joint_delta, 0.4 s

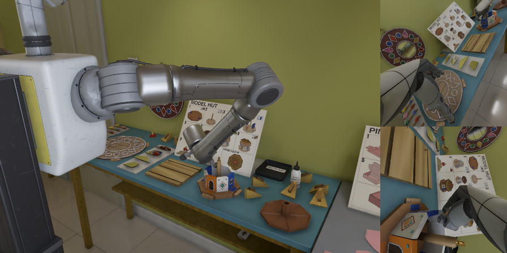R joints 75 56 -124 116 -6 -59 83, 598 -229 88, 36 -41 -84, 78 63 2, 0, tips 17 41 133, 17 62 135, 7 49 68, -11 46 60. L joints 98 100 -134 130 57 -14 29, 498 403 222, 0 0 -100, -82 57 0, 104, tips 9 10 133, 25 -112 135, 6 -113 135, -11 -113 131. Torso joints 774. Base. Camera -396 -705 650, 81 48 -33, 50 -86 -3

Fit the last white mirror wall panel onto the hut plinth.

R494496502494496500502500t505533483i508466481m500499500r500499501 Lt500500500m500500500
